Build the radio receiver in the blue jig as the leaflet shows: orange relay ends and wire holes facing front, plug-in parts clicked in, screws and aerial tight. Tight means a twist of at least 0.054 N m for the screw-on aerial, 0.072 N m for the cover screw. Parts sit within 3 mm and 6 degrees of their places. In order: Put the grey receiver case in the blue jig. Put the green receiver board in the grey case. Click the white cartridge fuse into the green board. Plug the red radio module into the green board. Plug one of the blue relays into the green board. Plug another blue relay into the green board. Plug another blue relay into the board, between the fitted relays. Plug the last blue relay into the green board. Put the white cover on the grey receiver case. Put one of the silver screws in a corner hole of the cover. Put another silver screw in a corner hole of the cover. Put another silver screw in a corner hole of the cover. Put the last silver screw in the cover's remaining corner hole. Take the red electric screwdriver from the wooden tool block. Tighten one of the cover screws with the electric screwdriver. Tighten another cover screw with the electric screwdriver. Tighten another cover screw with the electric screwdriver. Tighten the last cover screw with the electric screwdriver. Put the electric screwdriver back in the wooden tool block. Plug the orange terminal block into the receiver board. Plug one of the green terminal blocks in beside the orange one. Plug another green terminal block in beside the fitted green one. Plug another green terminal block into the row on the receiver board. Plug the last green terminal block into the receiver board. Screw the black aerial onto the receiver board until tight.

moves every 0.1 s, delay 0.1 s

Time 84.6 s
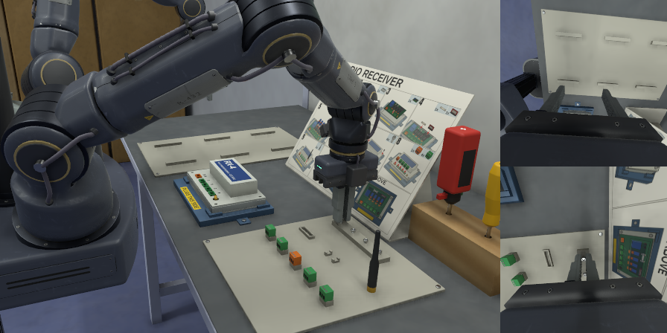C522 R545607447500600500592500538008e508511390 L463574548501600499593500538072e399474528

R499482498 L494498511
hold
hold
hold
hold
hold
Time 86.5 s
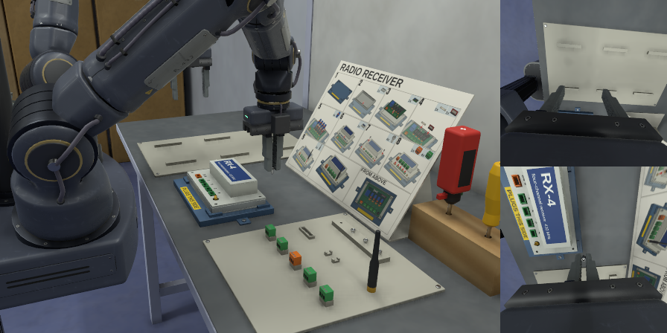C522 R507591473500600500592500538008e499496405 L460574553500600500593500538072e397474529

R445499536
R445500535
R444501536
R447502534
R457505527
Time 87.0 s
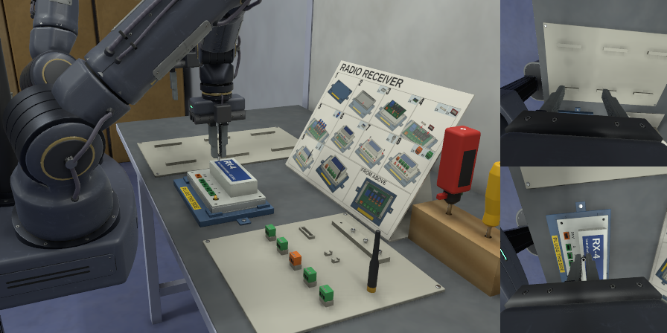C522 R480591490500600500592500538008e494495423 L460574553500600500593500538072e397474529

R469510519e493509527
R484519509e500513519
R494524503 L500499498
R500516499
hold
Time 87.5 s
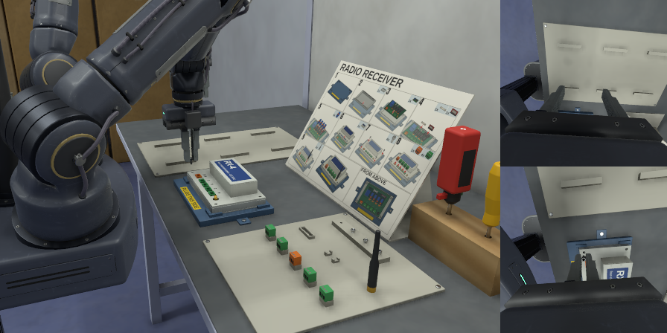C522 R466599499500600500592500538008e490500436 L460574553500600500593500538072e397474529

hold
hold
hold
R499502499
R499505498
R499509498
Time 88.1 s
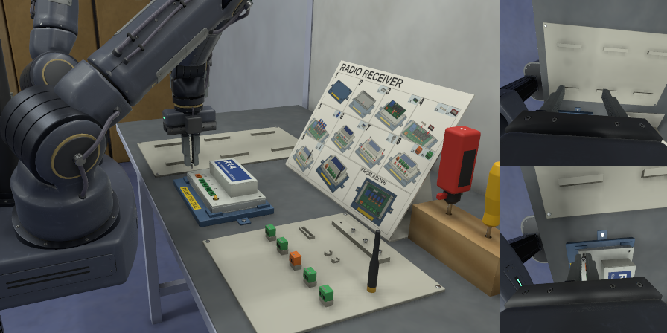C522 R466601499500600500592500538008e491501437 L460574553500600500593500538072e397474529

R500510498
R500507499
hold
hold
hold
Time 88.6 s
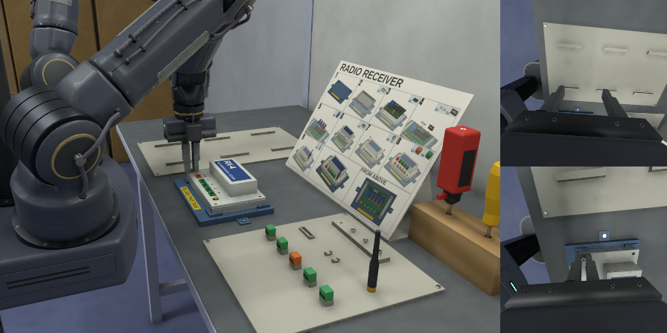C522 R466605499500600500592500538008e491502438 L460574553500600500593500538072e397474529

R499499500500500500510
R499499500500500500509
hold
hold
R500492499
R500479499
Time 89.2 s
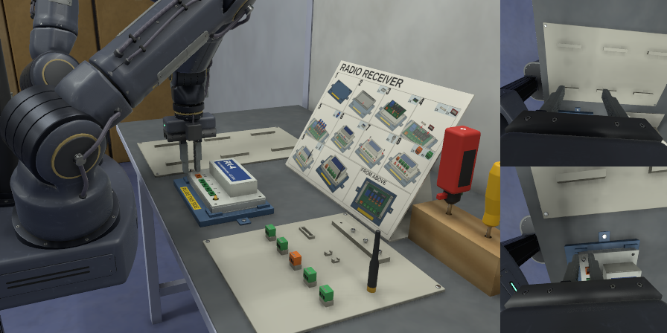C522 R466604499500600500592500538017e491502439 L460574553500600500593500538072e397474529

R510472491501500500503
R529476476
R545484464
R550493461e516497454
R551498461e514500457
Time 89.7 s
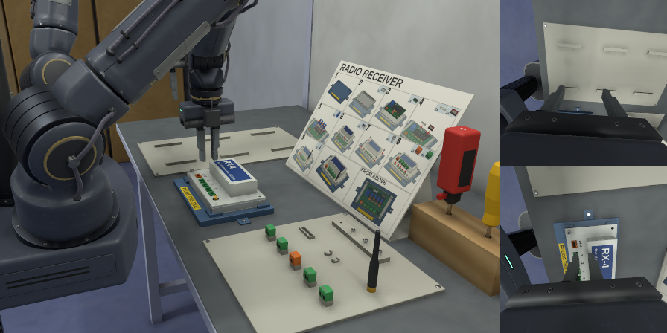C522 R480594489500600501592500538019e493496424 L460574553500600500593500538072e397474529

R552499460e511501458
R552499459e508502460
R552500459e506503462
R553500460e505504465
R552500460e504506469
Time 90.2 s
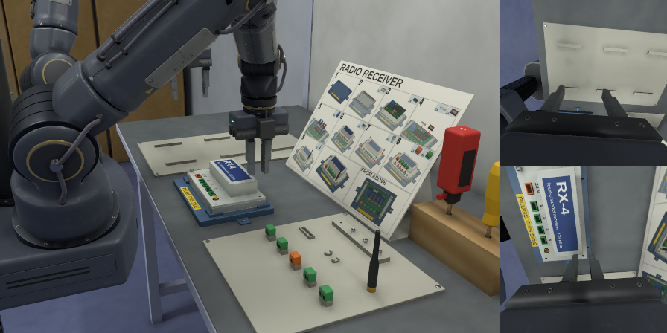C522 R508594469499600501592500538020e499497402 L460574553500600500593500538072e397474529

R552500460e504507471
R551499460e504509475
R552499460e505511478
R551501461e506513481
R546505464e507515486
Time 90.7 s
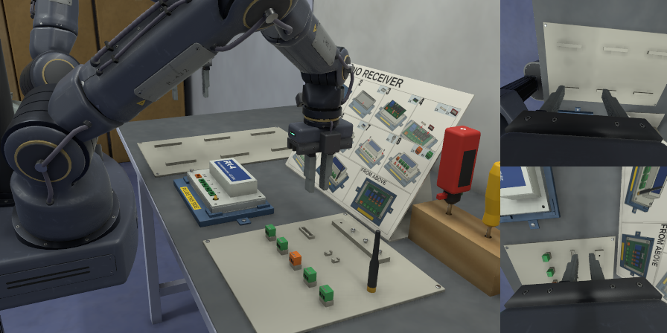C522 R536594448499600501592500538020e501500387 L460574553500600500593500538072e397474529

R535509472e508515491
R522515483
R509522493
R501522499
R499511500
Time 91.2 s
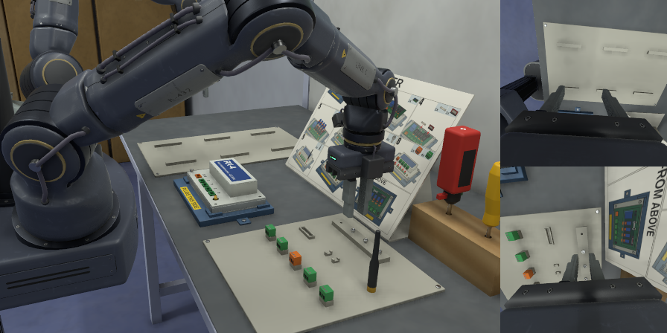C522 R549602438499600501592501538020e505508382 L460574553500600500593500538072e397474528

hold
hold
hold
R498505500
R498511500
R498515500
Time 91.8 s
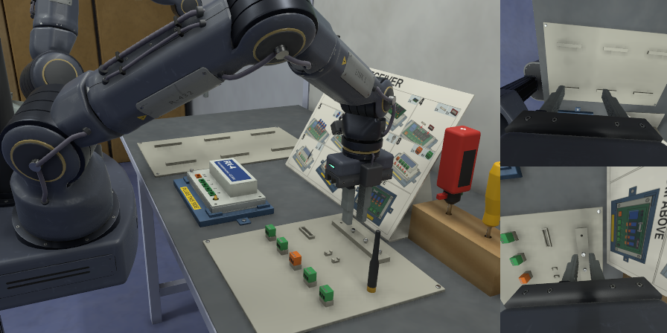C522 R549606438500600500592500538020e506510383 L460574553500600500593500538072e397474529

R499513500
R499507499
hold
hold
R500499500500500500480
hold
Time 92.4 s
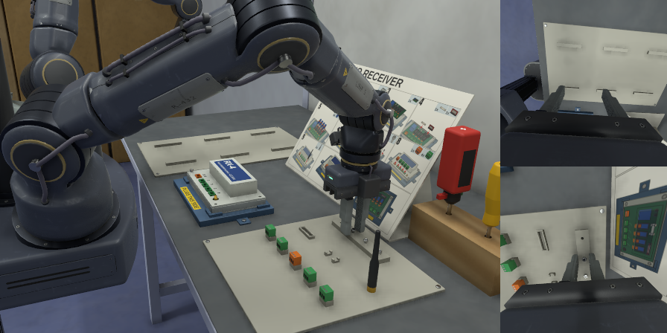C522 R549609438500600500592500538020e507512384 L460574553500600500593500538072e397474529

hold
hold
hold
hold
hold
hold
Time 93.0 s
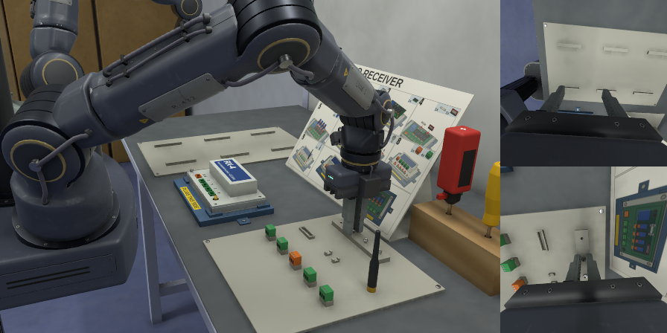C522 R549609438500600500592500538008e508512384 L460574553500600500593500538072e397474529

R499497500
R499481500
R499467500
R499473499
R499489499
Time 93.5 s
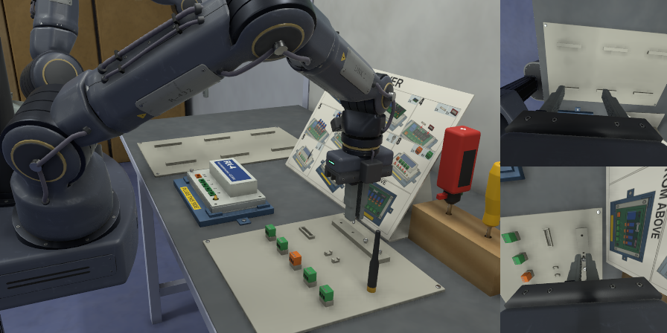C522 R549600438500600500592500538008e505507383 L460574553500600500593500538072e397474529

hold
hold
hold
R493487506
R487475514
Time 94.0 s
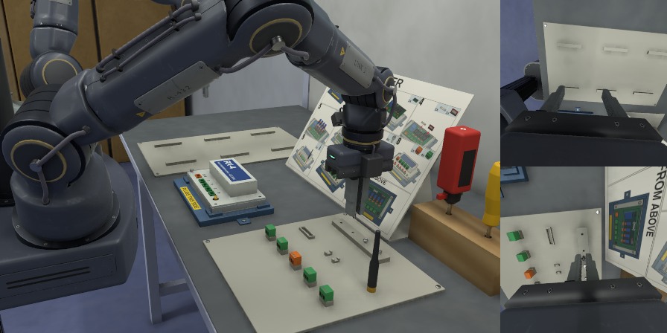C522 R548598439499600500592500538008e504506383 L460574553500600500593500538072e397474529

R475474529e494487511
R465482540e496490518
R459489547e498491525
R457493549e499494530
R457495549500500500500e500497532
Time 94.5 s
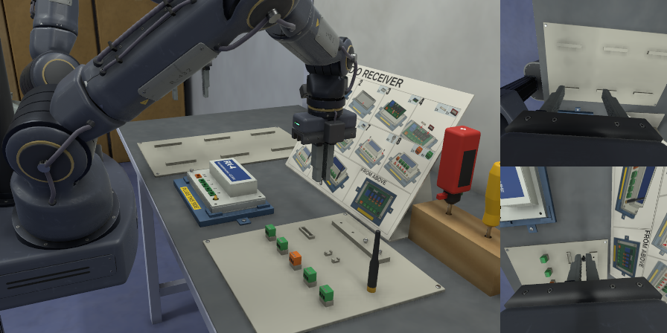C522 R530590460500600500592500538008e502500393 L460574553500600500593500538072e397474529

R458496548
R457496549
R457497549
R458496549
R458496549
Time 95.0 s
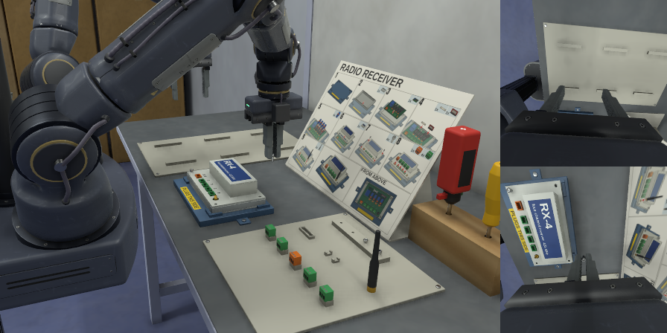C522 R510588483500600500592500538008e500499409 L460574553500600500593500538072e397474528

R459497547e493507542
R460499545e492509542
R466503538e491509537
R476508527e493509528
R487514513
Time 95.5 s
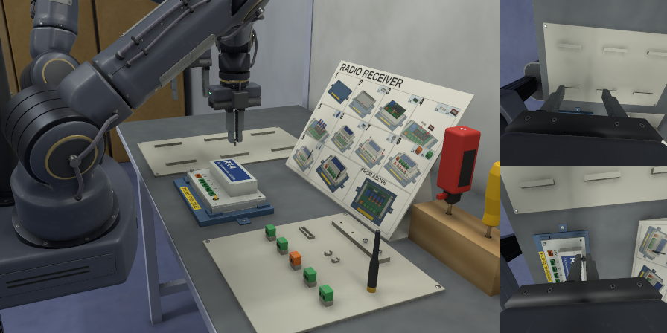C522 R490589507500600500592500538008e495503434 L460574553500600500593500538072e397474529

R496519503
R499524499
R500526498
R500516499
R500506499
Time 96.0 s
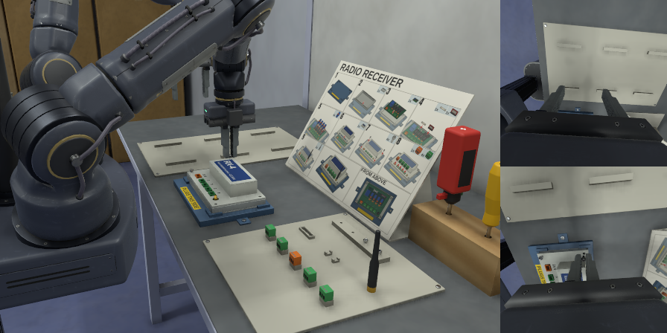C522 R489600508500600500592500538008e496508438 L460574553500600500593500538072e397474529

hold
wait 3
R500499498
hold
hold
hold
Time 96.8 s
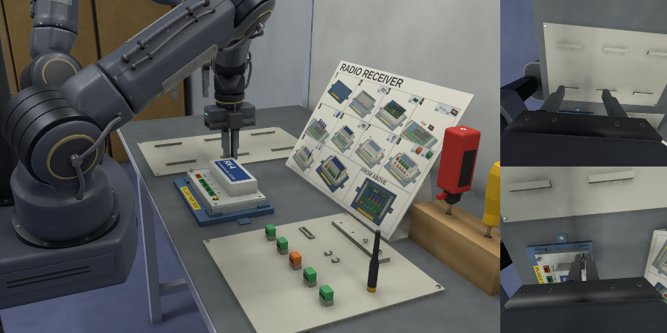C522 R489600508500600500592500538008e496508438 L460574553500600500593500538072e397474529

R499502498
R499505498
R499508498
R499509499
R499506499
hold
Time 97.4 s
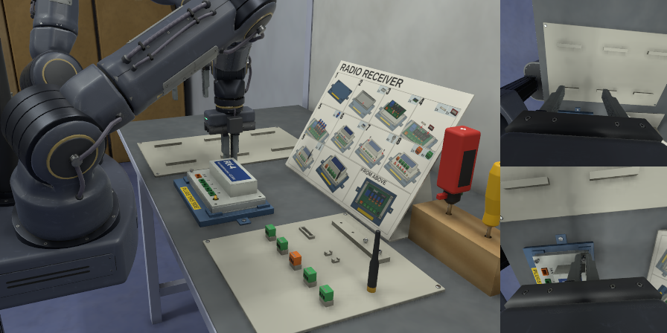C522 R489604508500600500592500538008e496509438 L460574553500600500593500538072e397474529

hold
hold
R499499499500500500510
R499499499500500500509
hold
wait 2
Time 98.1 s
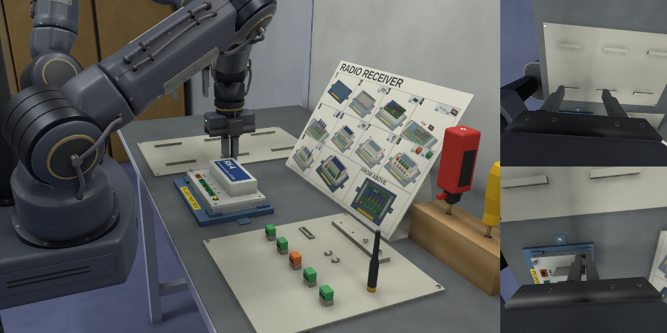C522 R488604508500600500592500538009e496510439 L460574553500600500593500538072e397474529

hold
R500497498
R500486498
R500474499
R499467500
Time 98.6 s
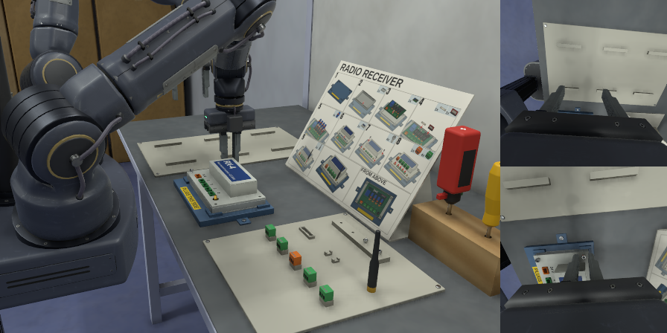C522 R488599508500600500592500538017e496507437 L460574553500600500593500538072e397474529

R502469496500500500503
R516481478e506491475
R532495459e514494461
R540501449e515494454
R540502447e512494454
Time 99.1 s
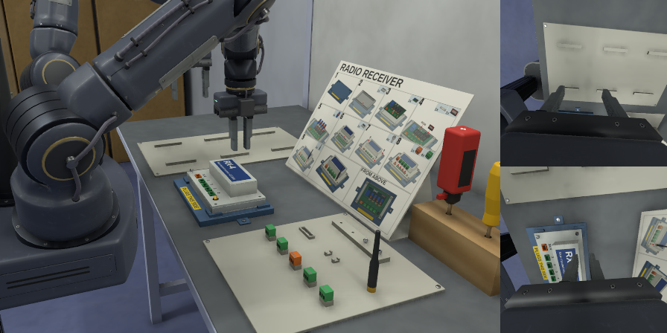C522 R497591497500600500592500538020e497502427 L460574553500600500593500538072e397474529

R539501449e508496455
R539501449e506498457
R539501450
R540502449
R540502448
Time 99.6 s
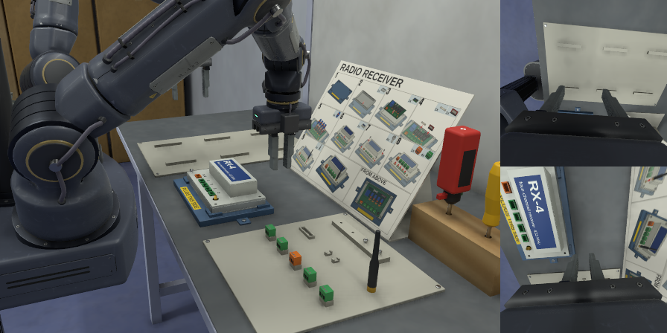C522 R519592471499600500592500538020e502500404 L460574553500600500593500538072e397474529

R540502448
R539501449
R539501450e500507470
R540502450e501510472
R539505451e502511476
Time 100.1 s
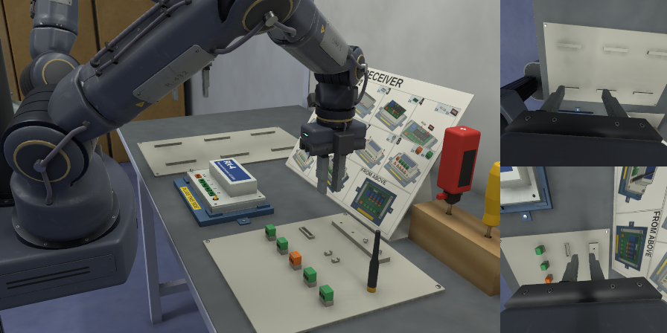C522 R542593442499600500592501538020e502502383 L460574553500600500593500538072e397474529

R531508459e503511482
R522512470
R511519485
R503524495
R499517500
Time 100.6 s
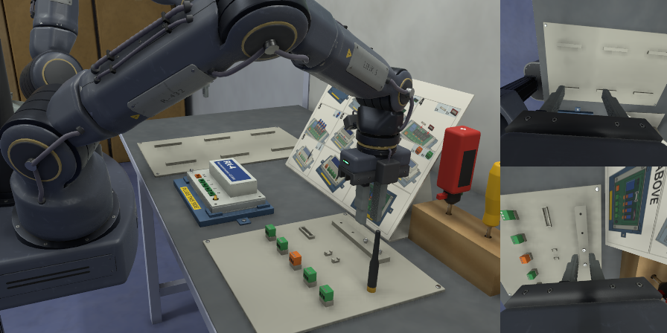C522 R553600429499600500592501538020e503507377 L460574553500600500593500538072e397474529

R499505500
hold
R499499500
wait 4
R499499501
hold
hold
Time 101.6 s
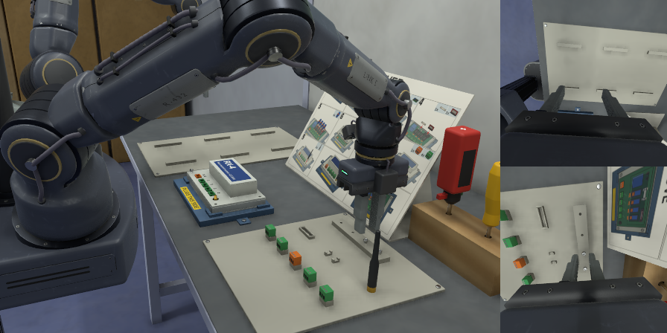C522 R553603429500600500592500538020e505509378 L460574553500600500593500538072e397474529

hold
R499506500
R499512499
R499514499
R499513499
R499508500
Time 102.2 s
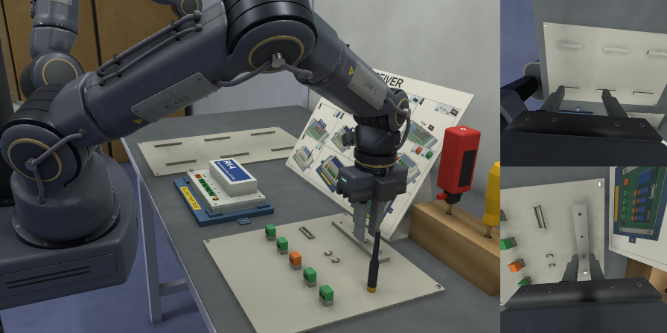C522 R553607429499600500592501538020e506511378 L460574553500600500593500538072e397474529

hold
hold
R499499500500500499480
hold
hold
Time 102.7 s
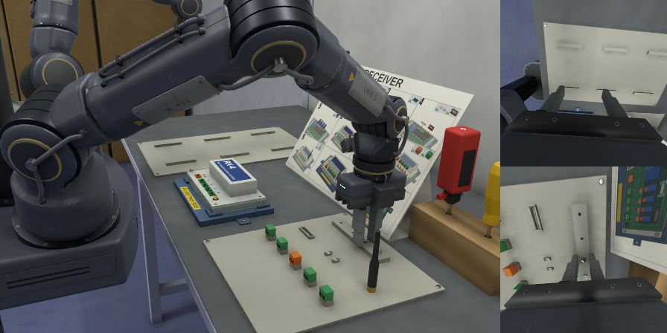C522 R553610429500600500592500538020e507512379 L460574553500600500593500538072e397474529

hold
hold
hold
R499496499
R500480499
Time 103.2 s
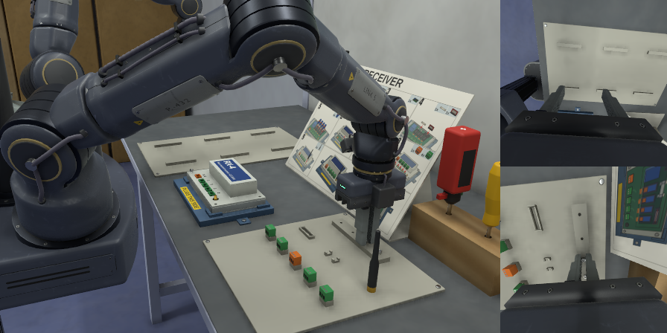C522 R553610429500600500592500538008e506512379 L460574553500600500593500538072e397474529

R500467500
R499473500
hold
hold
hold
